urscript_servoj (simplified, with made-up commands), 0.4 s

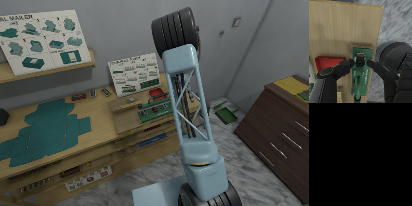R joints -7 39 -33 97 26 52 134, 727 -191 954, 0 0 -100, -98 -18 0, 34, tips 0 -29 176, 30 124 158, 0 28 178, -30 125 157. Torso joints 482. Camera 19 183 1635, 68 -18 -71, -25 -97 0
servoj([-0.1257, 0.6826, -0.5721, 1.6917, 0.4564, 0.9019, 2.3320])
rq_move(199)
set_thumb([0.000, -0.029, 0.176])
set_index([0.030, 0.124, 0.158])
set_middle([0.000, 0.028, 0.178])
set_ring([-0.030, 0.125, 0.157])
set_torso([0.482])

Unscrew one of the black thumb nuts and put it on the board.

servoj([-0.2333, 0.7335, -0.7341, 1.6962, 0.5856, 0.9384, 2.9063])
rq_move(198)
set_index([0.030, 0.125, 0.157])
